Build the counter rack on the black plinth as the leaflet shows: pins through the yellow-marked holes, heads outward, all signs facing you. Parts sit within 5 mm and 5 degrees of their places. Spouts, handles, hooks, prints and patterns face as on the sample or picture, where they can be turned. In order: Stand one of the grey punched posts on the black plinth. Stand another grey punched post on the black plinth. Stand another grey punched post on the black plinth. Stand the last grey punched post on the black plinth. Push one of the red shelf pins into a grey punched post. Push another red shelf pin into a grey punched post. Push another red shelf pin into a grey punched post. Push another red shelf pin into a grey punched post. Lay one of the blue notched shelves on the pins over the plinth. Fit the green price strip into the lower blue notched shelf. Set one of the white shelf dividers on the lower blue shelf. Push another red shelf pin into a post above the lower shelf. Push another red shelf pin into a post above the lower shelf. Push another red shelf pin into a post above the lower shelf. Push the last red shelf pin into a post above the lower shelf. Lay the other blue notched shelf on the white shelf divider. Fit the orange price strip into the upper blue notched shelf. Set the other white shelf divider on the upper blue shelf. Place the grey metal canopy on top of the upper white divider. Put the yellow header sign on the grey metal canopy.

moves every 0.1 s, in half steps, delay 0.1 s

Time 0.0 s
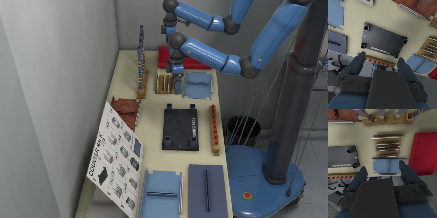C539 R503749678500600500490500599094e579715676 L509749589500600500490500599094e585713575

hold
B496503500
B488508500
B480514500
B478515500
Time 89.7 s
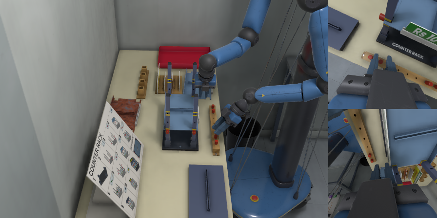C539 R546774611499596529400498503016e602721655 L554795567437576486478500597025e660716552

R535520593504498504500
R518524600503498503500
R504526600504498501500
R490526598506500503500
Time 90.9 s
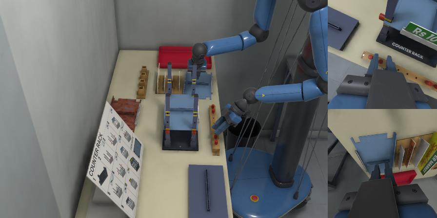C539 R533790672499592538400498502016e609723669 L554795567437576486478500597025e660716552

R432522570
R441520560504500498500
R453518547504502498500
R469514529
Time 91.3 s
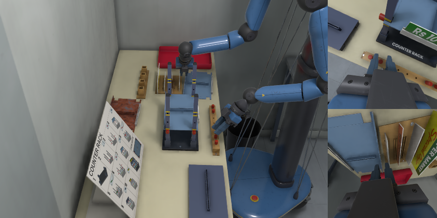C539 R520795686501591542400500503016e595720669 L554795567437576486478500597025e660716552

R485510514
R495504503
hold
hold
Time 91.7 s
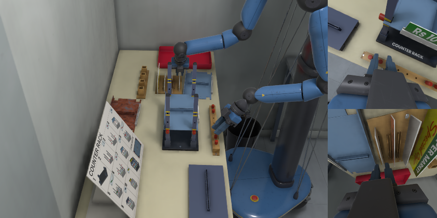C539 R517797689501591542400500504016e593720669 L554795567437576486478500597025e660716552

hold
hold
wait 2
R500506500
R500514500
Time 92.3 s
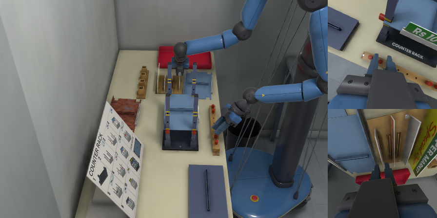C539 R517797689501591542400499504016e593720669 L554795567437576486478500597025e660716552

R499524501
R499530501
R500526500
R499518499500500500484
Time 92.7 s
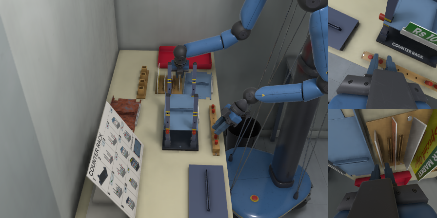C539 R517802689501591542400500504016e591719669 L554795567437576486478500597025e660716552

R500512500
R501506499
R500502500
hold
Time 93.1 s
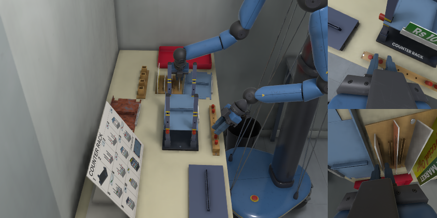C539 R517805689501591542400500504003e589719669 L554795567437576486478500597025e660716552

hold
hold
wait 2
R500486500 L494500492501504499500
R503472497500498500500 L488498481500510497500
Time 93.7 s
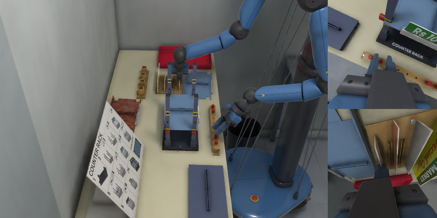C539 R517805689501591542400500504002e589719669 L554795567437577486478500598025e660716552

R508464485500494500500 L481494473500516497500
R514460472499490501500 L478492467501518499500
R518460465497488500500 L475490462500520500500
R523464459497484500500 L472492459500522500500
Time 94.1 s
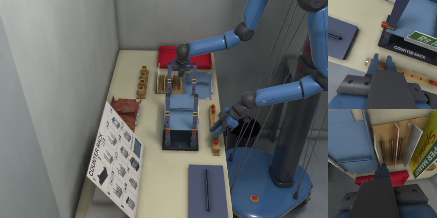C539 R519797685498591542400499498002e595720669 L550794560437578494490499599025e660716561

R528468453497482500500 L471492458500524497500
R535470448497480500500 L469492456500524497500
R543468437497474500500 L465490450500528497500
R552462423496468499500 L460486440499536499500
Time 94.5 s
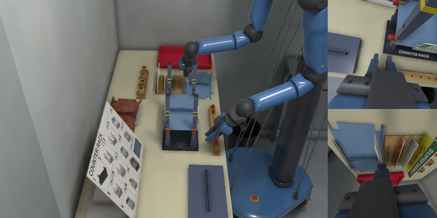C539 R526789674492592539401498483002e606722668 L543793550438579506508499600025e652719571

R555460418496466499500 L468482434499538501500
R555460415496466499500 L481478432500536503500
R554462412496468499500 L491480438500532503500
R554464412496468496500 L497482449499526504500
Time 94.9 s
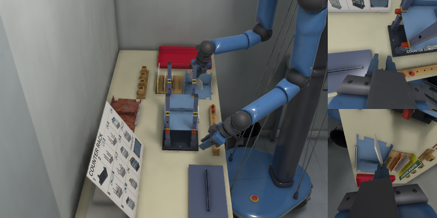C539 R540779653481593532411497455002e620723673 L537788534441577525537499593025e632723567

R553464411494470495500 L501488466500518503500
R552464409494472495500 L500492482500510500500
R550464408496472496500 L500496492
R546464404496472496500
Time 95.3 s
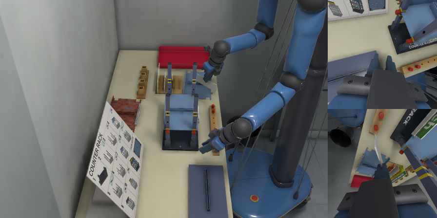C539 R551771632477594524423498436002e620723675 L537786529443577530546499589025e627723564

R534466402497468495500
R520466403498464496500
R498470412499464499500
R474476424500464500500
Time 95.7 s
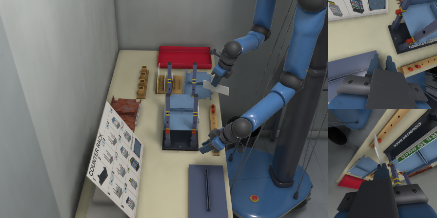C539 R556764614474595518440499420002e616723670 L537786529443577530546499589025e627723564

R450484436500462503500
R431490449502462507500
R413498460503464508500
R399506466502466510500
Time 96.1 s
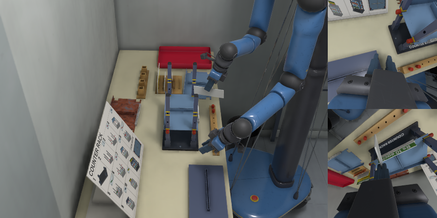C539 R544761601468594511465499406002e609722660 L537786529443577530546499589025e627723564

R393510469500466508500
R395512473500468508500
R412512478500474508500
R435512482502480507500
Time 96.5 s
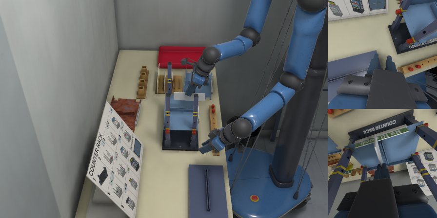C539 R519764594460592503491499400002e597719650 L536786529443577530546499589025e627723564

R463518491502488504500
R487526496
R500526500499498501500
R501522501
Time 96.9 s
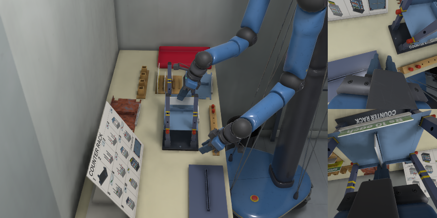C539 R514768592458591501497500400002e594718649 L536786529443577530546499589025e627723564

R500514500
R500504500
hold
hold
hold
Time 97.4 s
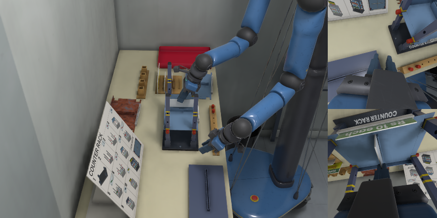C539 R514771593458591501497500400002e595718649 L536786529443577530546499589025e627723564

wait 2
R501504501
R501510501
R500512500500500503500
R500512500
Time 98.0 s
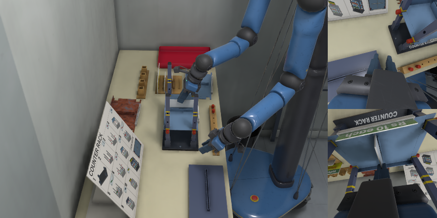C539 R514772593457591501497500400002e595718649 L536786529443577530546499589025e627723564

R499510501
R496508502
R499514499
R503522500
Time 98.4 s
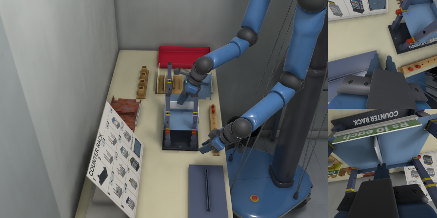C539 R513774593457590501497500400002e595718649 L537786529443577530546499589025e627723564

R503516500
hold
hold
hold
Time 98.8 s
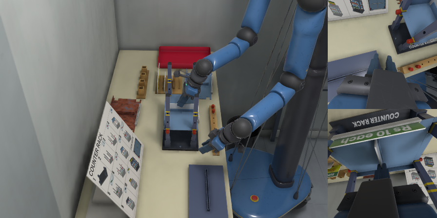C539 R514777593457590501497500400002e595718649 L537786529443577530546499589025e627723564

hold
hold
R500502500500502500510
R500502500500502500509
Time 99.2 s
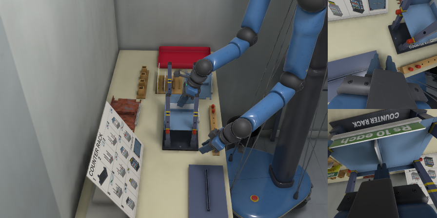C539 R514777593457590501497500400002e595718649 L537786529443577530546499589025e627723564

hold
hold
hold
hold
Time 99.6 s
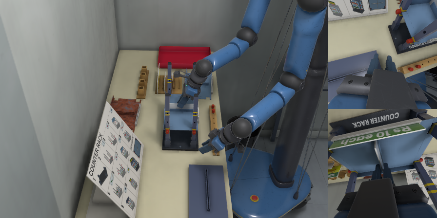C539 R514778593457590501496500400011e595718649 L536786529443577530546499589025e627723564

R501492501 L500502506500498500500
R501478501 L501504514500494500500
R500470500500500500514 L502506528499486499500
R501466501 L501512547498478496500
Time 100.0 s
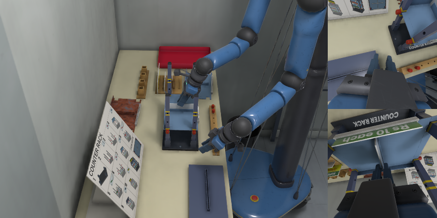C539 R514775593457590501496500400011e595718649 L536787531442577528542499591025e629723565

R510470501499504499500 L505516561500472494500
R524482503494512497500 L514516566498466496500
R539492505491518495500 L526512566499464499500
R553496504488524492500 L539510567500464503500
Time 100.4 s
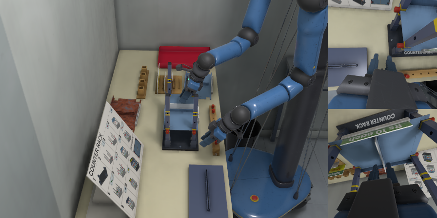C539 R518770593458591501490497401025e596718650 L539790544441579513520500598025e640721571

R558496504487528491500 L543508560502466504500
R553498504490524494500 L537506549502472504500
R543500500491520495500 L529506542500476503500
R540502501491520495500 L526506540501478501500
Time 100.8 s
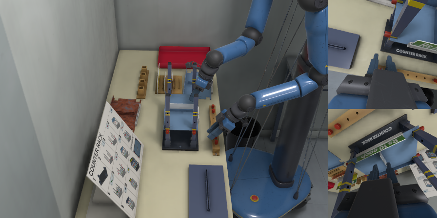C539 R530769594463593500472489405025e602720654 L547792557437578498497500600025e657718568

R546502503490524494500 L526508540501478501500
R554500503488528492500 L528512538500478503500
R557502502487530491500 L522512530500484503500
R555504504485530490500 L512512516500490503500
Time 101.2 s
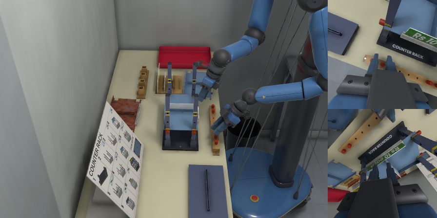C539 R542769594469595498450482415025e608722659 L554794566437577488480500598025e661716553

R549510511484530488500 L505508507
R539514513484530485500 L501504501500498500500
R528518517482530484500 L500500500
R521522519481528483500
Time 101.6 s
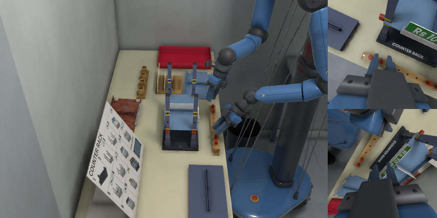C539 R550771596476597493432479430025e611722664 L554795567437576486478500598025e660716552

R517526520481526483500
R513526522479526484500
R511526523479528484500
R510526522481526483500
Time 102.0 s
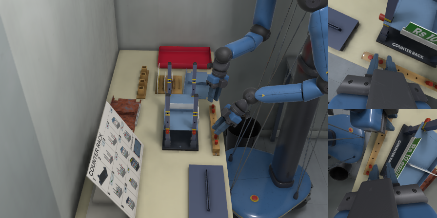C539 R554777601486597482416479450025e615723670 L554795567437576486478500598025e660716552

R508528521481526483500
R508530521481528483500
R508530521482528484500
R508530521481528486500
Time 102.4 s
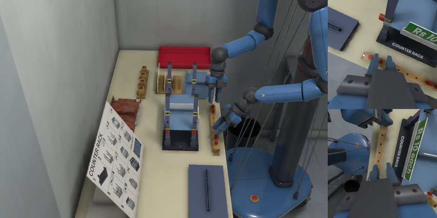C539 R556784606494595469405485472025e620723674 L554795567437576486478500598025e660716552

R508532521481528486500
R507534522482526484500
R505530518484524485500
R504528514487522488500
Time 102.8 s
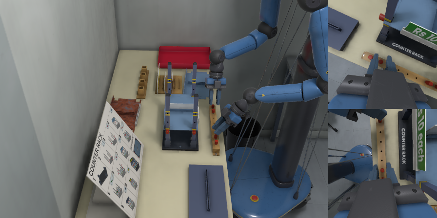C539 R558792611498589455400495496025e627722677 L554795567437576486478500598025e660716552

R502524510491516492500
R500518506494508495500
R500510503
hold
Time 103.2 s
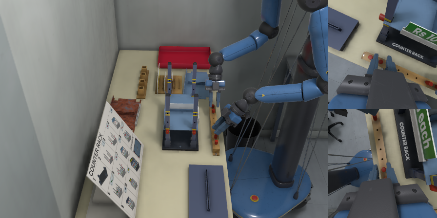C539 R558796612498587451400500504025e627722676 L554795567437576486478500598025e660716552

R500500500
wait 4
R500512500 L500514500
R500526500 L500528500
R500532500 L500532500
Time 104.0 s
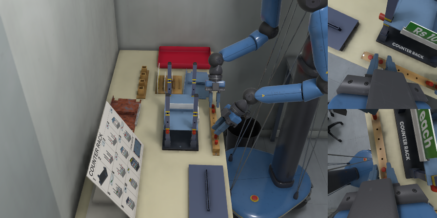C539 R558797613498587451400500504025e627722676 L554797567437576486478500598025e659716552

R500530500500500500475 L500530500500500500475
R500520500 L500520500
R500508500 L500508500
L501502501
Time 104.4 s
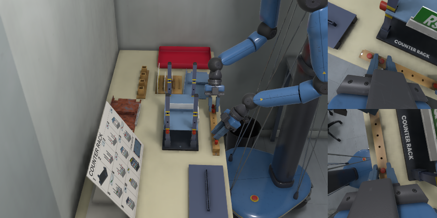C539 R558803612498587451400500504025e625722675 L554803567437576486478500598025e656717553

hold
R500500500 L500500500
hold
hold
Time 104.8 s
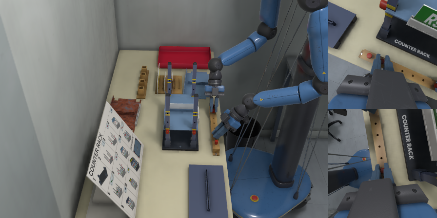C539 R558804612498587451400500504012e625722675 L554803567437576486478500598013e656717553

hold
R500486500 L500488500
R500472500 L500474500
R501464501 L500462500
R501460501497502500500 L499458499501500499500
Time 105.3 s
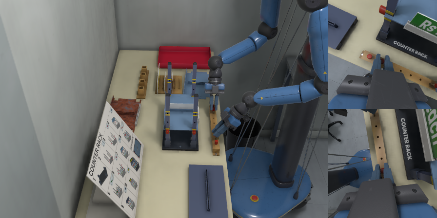C539 R558799613498587451400500504012e627722676 L554798567437576486478500598013e659716552

R495466503493504496500 L491462492508498497500
R491474508488508492500 L481466486517498496500
R484476515482512487500 L472468478525498496500
R481474521479516484500 L466466469531496495500
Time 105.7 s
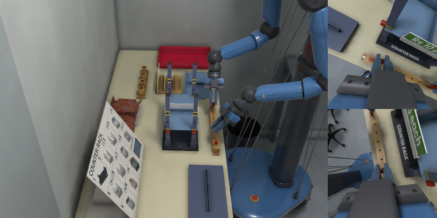C539 R557793614499583445400505509012e628722676 L552791565439579493477491597013e661716556

R479472524476518482500 L464462462532496494500
R477474525475520480500 L464460460534498492500
R475474526475520480500 L465462458535498494500
R473474527473518482500 L466464457535496494500
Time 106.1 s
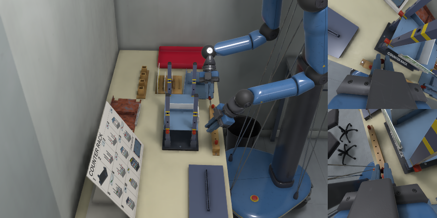C539 R552787620501571430405522521012e627722673 L543783556443581512473468591013e654718570

R475476528473518482500 L464466460535496494500
R475476531475520480500 L463468464536496492500
R472476534475520480500 L459472468535496491500
R471478533476520482500 L456474474534494492500
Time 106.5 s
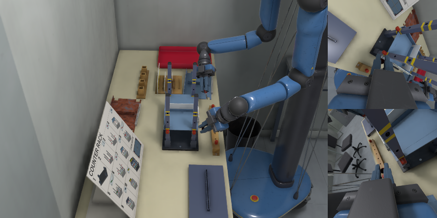C539 R545780627498553415414542528012e621723670 L534775547447577535467444576013e633722567

R469478534475520480500 L454476480535494494500
R469478534475518480500 L452480484535494494500
R466478532475518480500 L451484491534494495500
R462478528475520480500 L450486499534494495500
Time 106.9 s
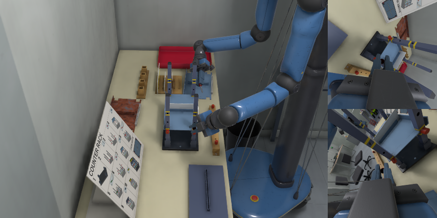C539 R538775635492536407426561530012e614723671 L523770543449568552461427557013e619722558

R460480524475520480500 L448486502535494494500
R459480519476520482500 L448486504535494494500
R454480515475520483500 L449486506534494495500
R451480510473520482500 L449486506535494497500
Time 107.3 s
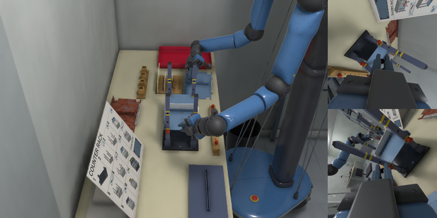C539 R530771639483522404439574528012e609723673 L513767544449556565456418536013e609720551

R449480506473520482500 L448488504534494495500
R448482502475520483500 L449486503534492495500
R446482500476520482500 L458486502529494494500
R445482499475522480500 L466490505522496496500
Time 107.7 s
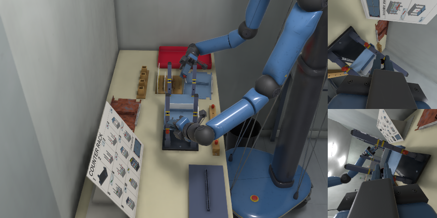C539 R518767640470506405454587520012e601721675 L502765545447539575452413511013e597715543

R445482499473522482500 L479492508515496498500
R448484499475520483500 L491496508508498500500
R453486498478518486500 L497500506
R462488498482516487500
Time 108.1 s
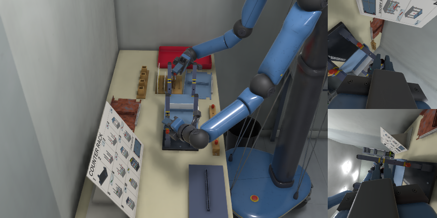C539 R506764640455492411469595508012e595720676 L497763546446532578450413501013e591712540

R474492496488510492500
R488496492494504497500 L501498499
R494498495499502499500
hold
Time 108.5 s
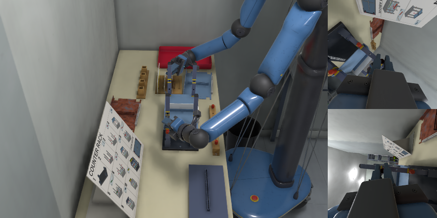C539 R501762639449488415474597502012e592719676 L497763546446532578450413502013e591712540

hold
hold
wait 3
R501498493 L500500506
R501496487 L501500514
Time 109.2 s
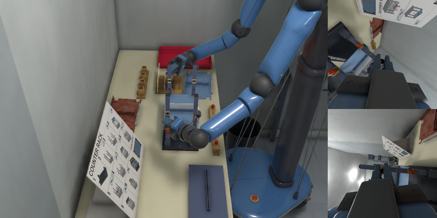C539 R501762639449488415474597502012e592720676 L497763547446532578450413502013e591712540

R500498482 L502498518
R500500479 L503498521
R501500472 L500498530
R500500467 L502500537
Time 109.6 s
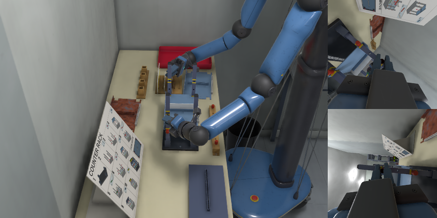C539 R500762634449488415474597502012e593720674 L498763551446533578450413502013e592714543

R500500470 L503500530
R500498479 L501498520
L501500511
hold
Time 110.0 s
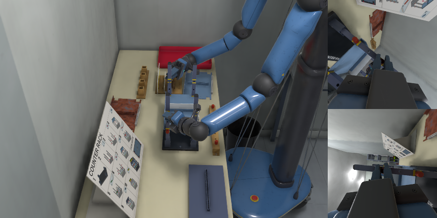C539 R500762629449488415474597502012e594720673 L498763557446532578450413502013e595716546

R500500500
hold
hold
R500500500499500499512 L500498500500500500511
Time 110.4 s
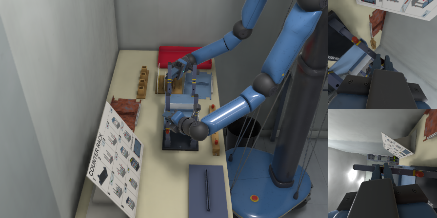C539 R500762629449488415474597502012e594720673 L498763557446532578450413502013e595716546

hold
hold
hold
hold
